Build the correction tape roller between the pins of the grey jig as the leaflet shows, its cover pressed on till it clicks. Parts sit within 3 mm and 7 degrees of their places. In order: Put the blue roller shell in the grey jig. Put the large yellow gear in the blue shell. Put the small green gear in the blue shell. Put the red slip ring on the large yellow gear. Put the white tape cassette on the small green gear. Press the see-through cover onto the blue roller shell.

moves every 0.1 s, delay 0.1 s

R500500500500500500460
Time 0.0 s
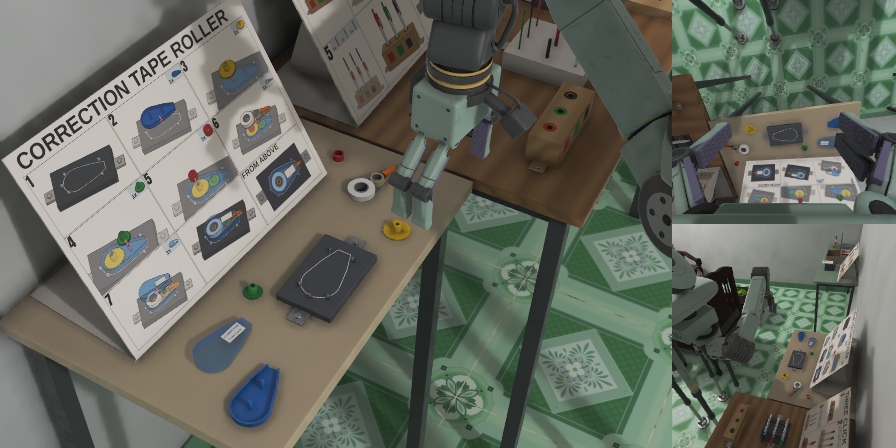C545 R530678440500600500438500422120e566649517

R496502498500502500460
R491504495500505500460
R482508491500509500460
R473512487500514500460e480503488
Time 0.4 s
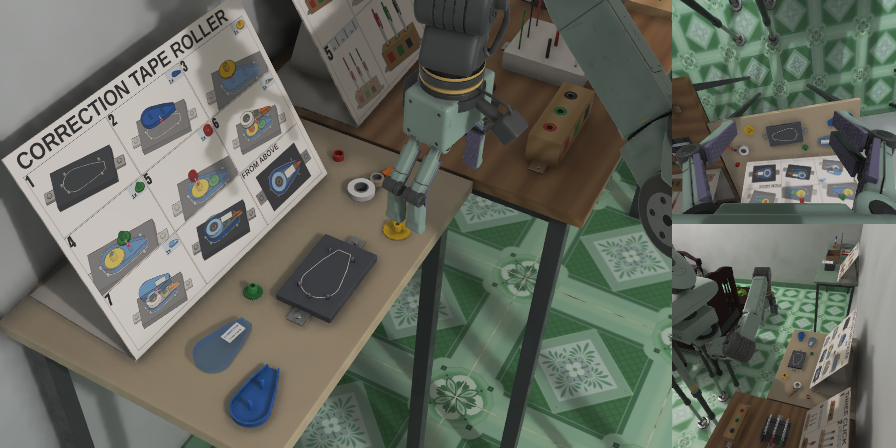C545 R526679438500600500432500426103e564648515

R467515484500517500461e474507485
R466517483500518500500e474507483
R466516483500518501500e473510483
R465516482500518501500e474509482
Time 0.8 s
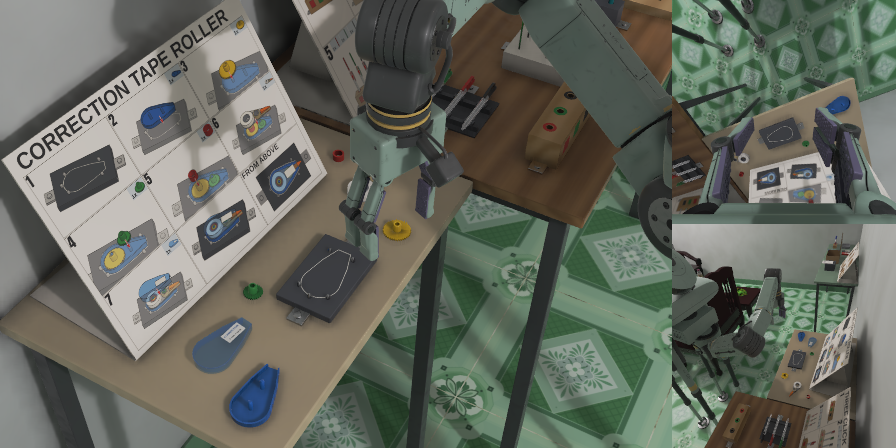C545 R512686432501600500416501446066e553651507

R465516483500518501500
R466516483500518501500
R466516482499518501500e479508480
R465516483499518501500e475516480
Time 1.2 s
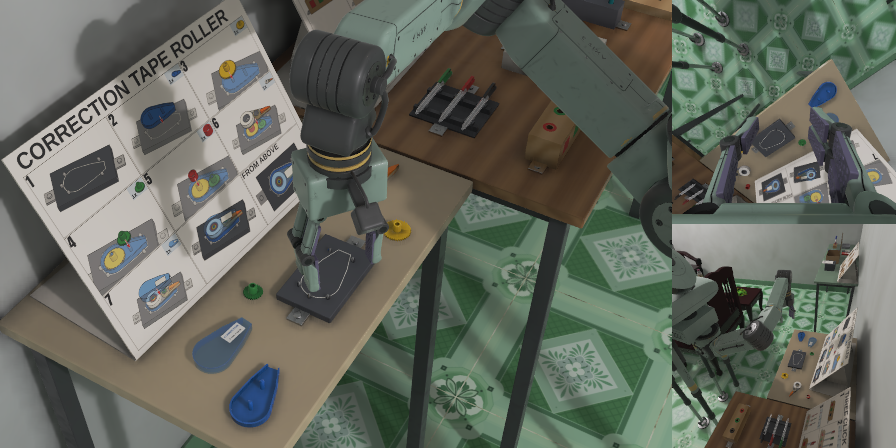C545 R499692426501600501406501466064e546652501

R465517483500518501500e477515478
R466518483500518501500
R468521483500518501500
R471526485500518501500
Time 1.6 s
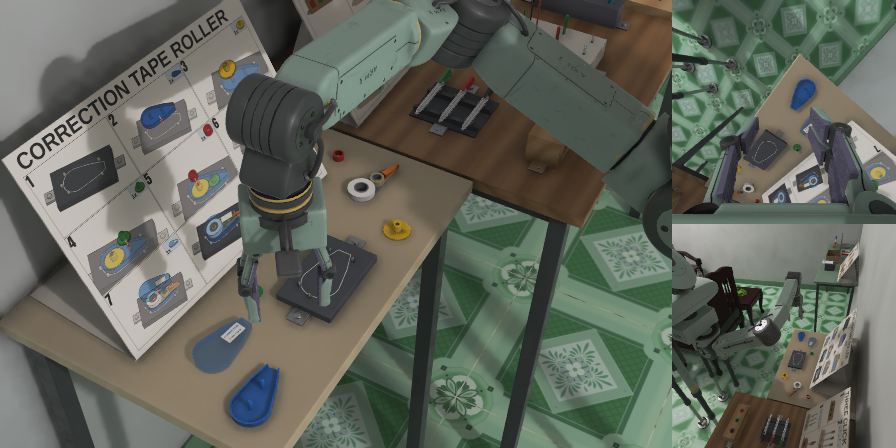C545 R485699419501600500400501492064e536657491

R477531489500518501500
R483535492499518501500
R489539495499518501500
R495541497500518501500
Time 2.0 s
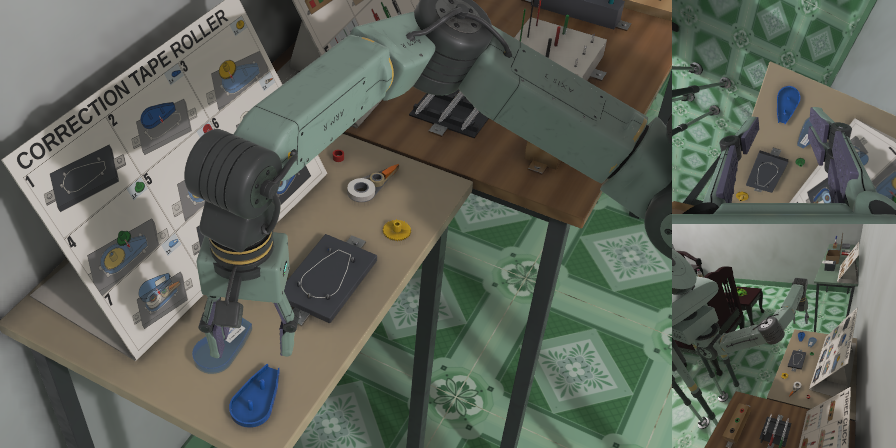C545 R476712414500600500402500518064e531662485

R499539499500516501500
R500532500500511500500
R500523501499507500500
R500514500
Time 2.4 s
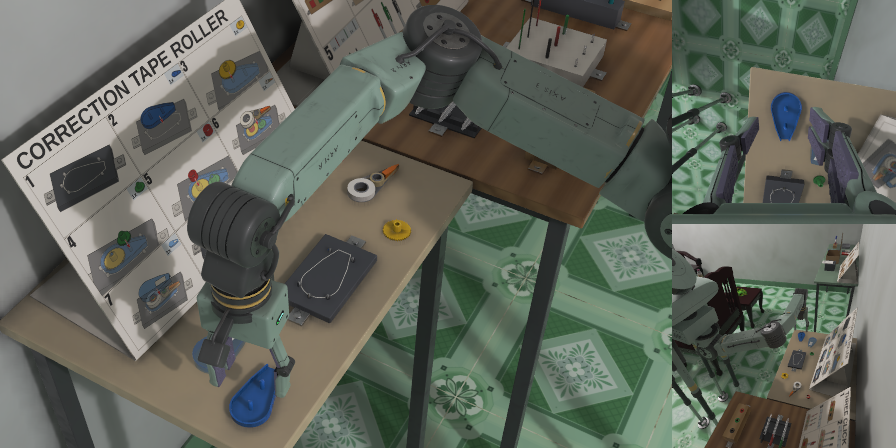C545 R475729414500600500408500539064e529668486

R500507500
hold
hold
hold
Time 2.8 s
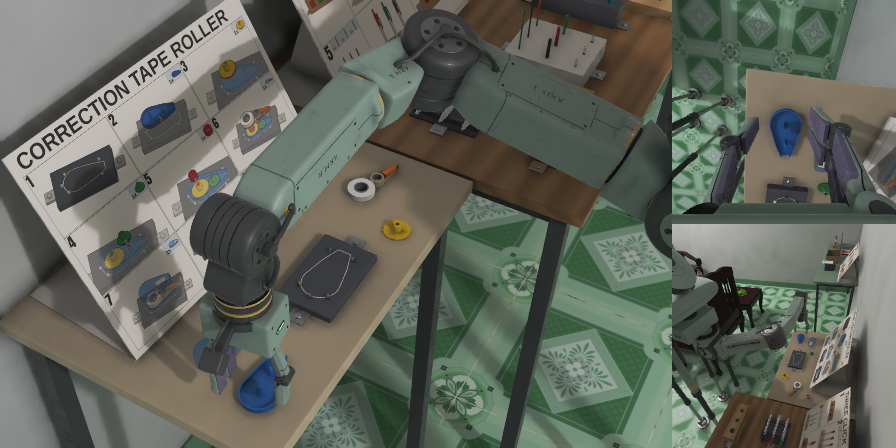C545 R475731414500600500408500539064e529669487

hold
R500500500
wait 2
R502501504
R504501510
R507502519
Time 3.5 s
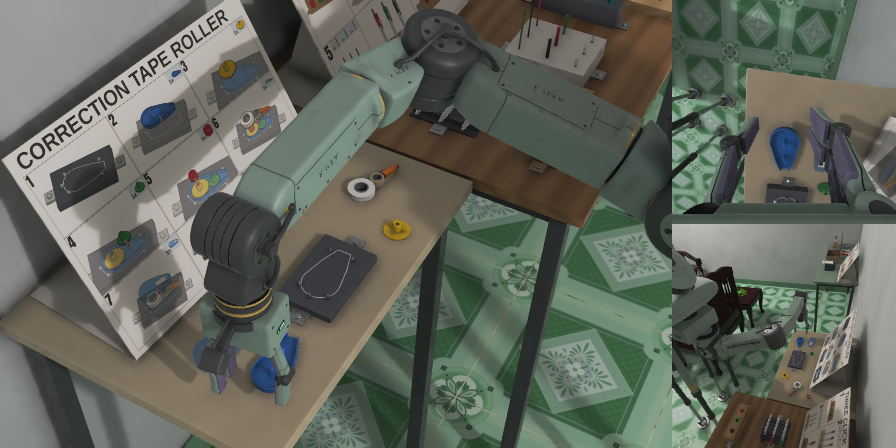C545 R475731414500600500408500539064e529669487

R509502523
R509502523
R507502519
R505502513
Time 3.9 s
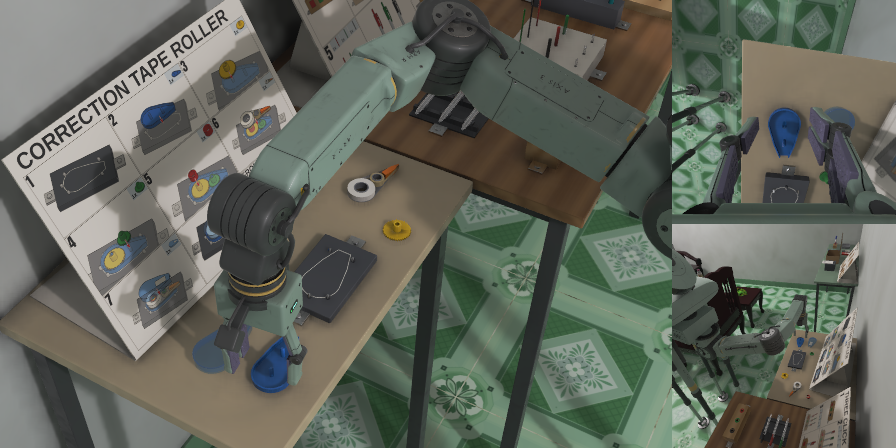C545 R479731423500600499408500539064e533669495

R503501507
hold
hold
hold
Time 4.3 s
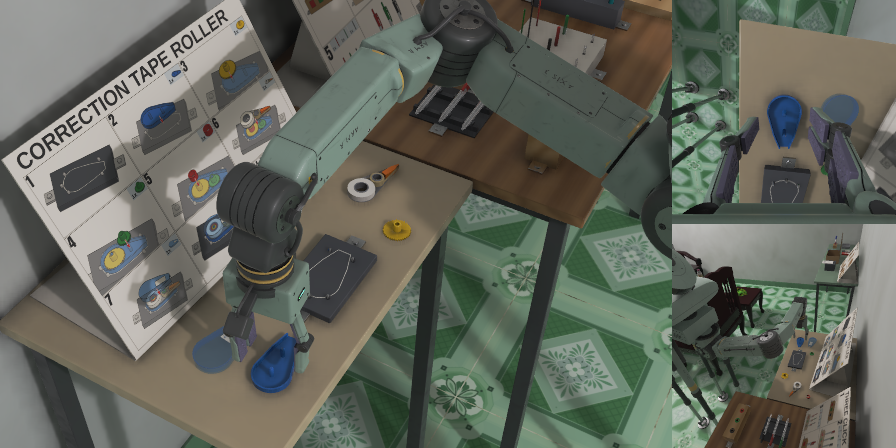C545 R480732427500600499408500539064e535669499

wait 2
R500505500
R500510500
R500514500
R500514500
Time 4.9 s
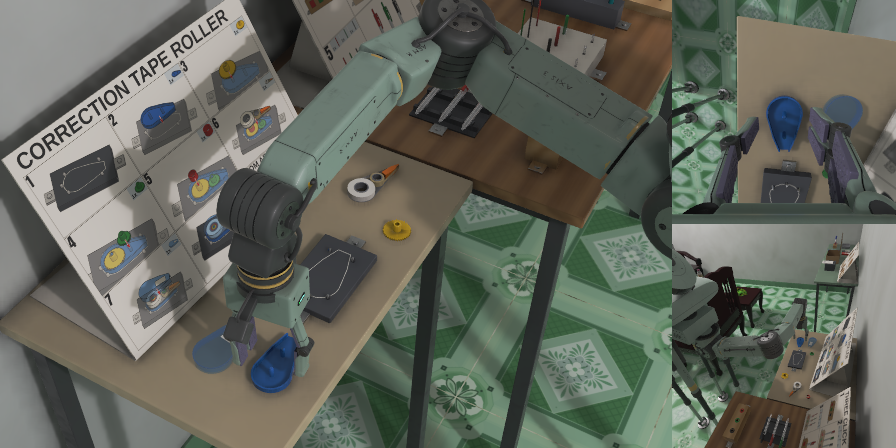C545 R480735427500600500408500539064e535670499

R500511500
R500507500
R500503500
hold
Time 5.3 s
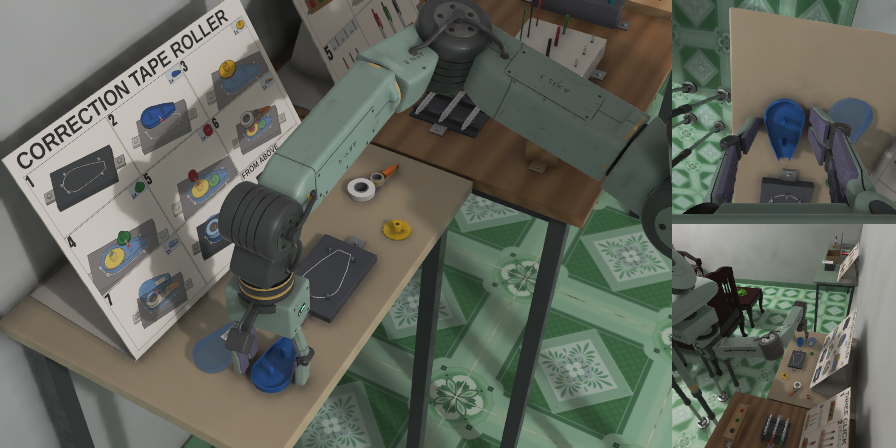C545 R480739427500600500408500539064e534672499

hold
R499500500500500500483
hold
R500500500
hold
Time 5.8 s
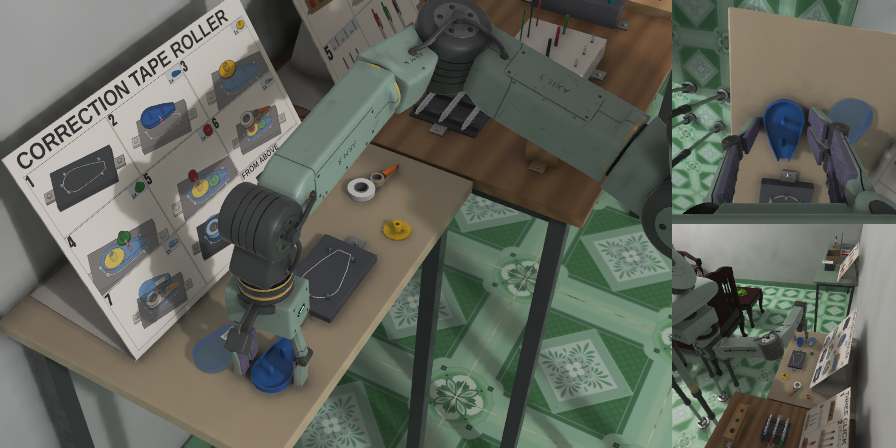C545 R480739427500600500408500539058e534672499

hold
hold
R500500500500500500497
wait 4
R500493500
R500485501500501500500
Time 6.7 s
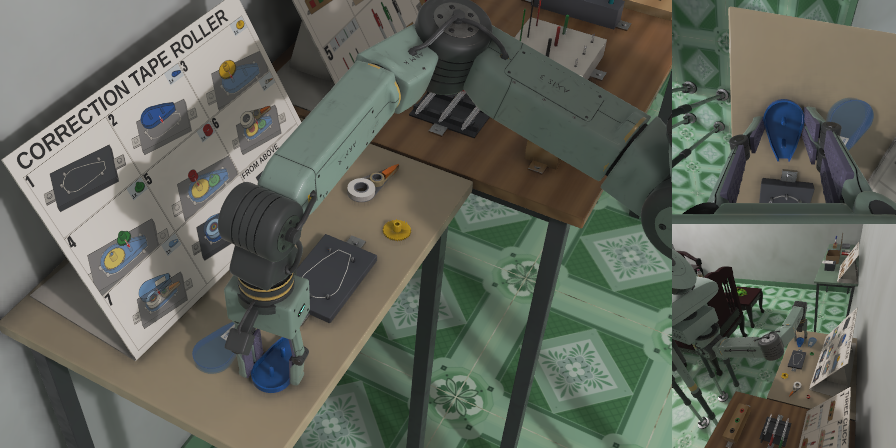C545 R480739427500600500408500539049e534672499

R503474508501502500500
R507469516501503500500
R513475529500503500500
R518485541500504500500
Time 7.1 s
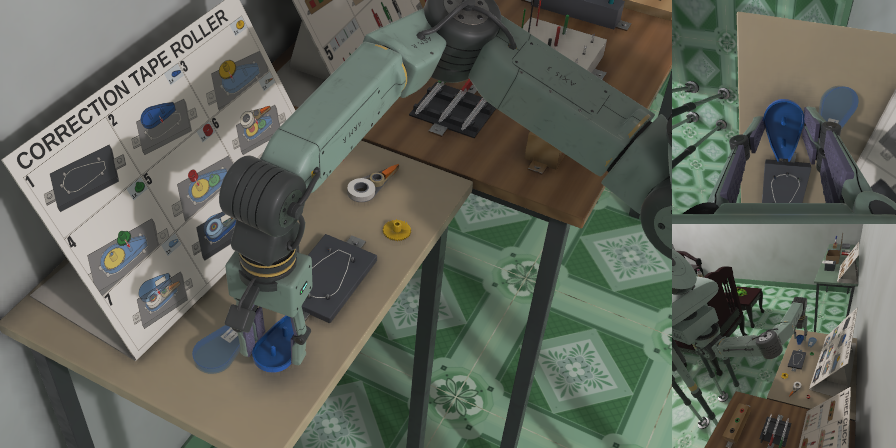C545 R481729430500600500409500541049e537667501

R520494547500504500500
R520499547500504499500
R520504546500504499500
R518508541500504499500
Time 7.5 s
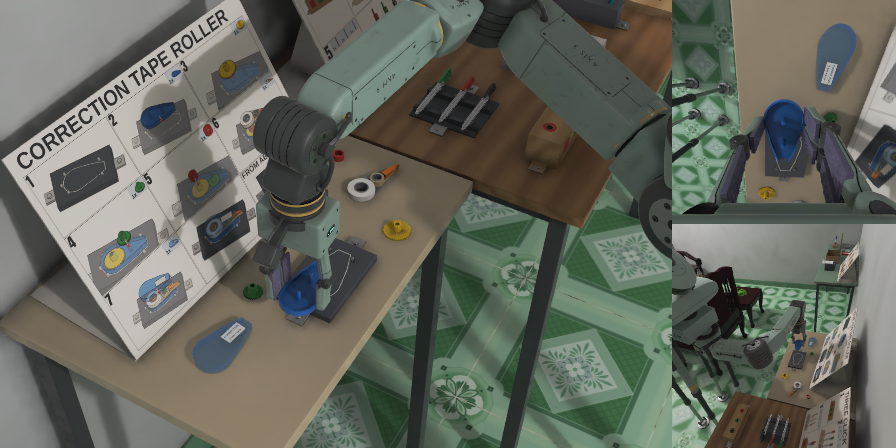C545 R490725451499600500412500547049e555665518

R513513530500503499500
R508517518
R503515507
R501510503
